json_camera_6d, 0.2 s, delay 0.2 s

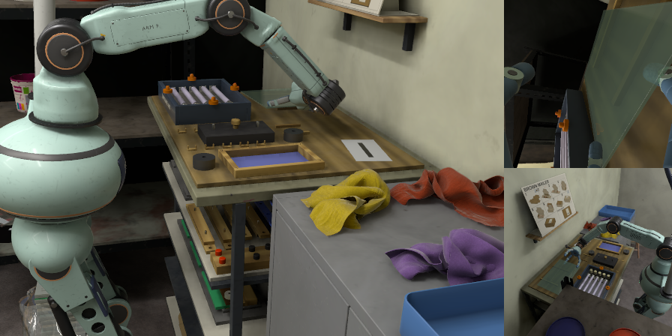R 121 -232 1715, -30 -19 94, -20 97 13, 127, tips 0 -69 146, 60 36 146, -59 47 144. Base. Camera 495, 3 -93 -37
{"arm": {"position": [0.121, -0.232, 1.715], "rotation": [0.934, 0.143, 0.328, -0.196, 0.971, 0.135], "gripper": 0.127, "thumb": [0.000, -0.069, 0.146], "index": [0.060, 0.036, 0.146], "middle": [-0.059, 0.047, 0.144]}, "base": [0.000, 0.000, 0.000]}

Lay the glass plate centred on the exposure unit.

{"arm": {"position": [0.120, -0.232, 1.707], "rotation": [0.895, 0.112, 0.431, -0.172, 0.980, 0.104], "gripper": 0.120, "thumb": [0.000, -0.069, 0.147], "index": [0.059, 0.032, 0.147], "middle": [-0.060, 0.034, 0.147]}, "base": [0.000, 0.000, 0.000]}
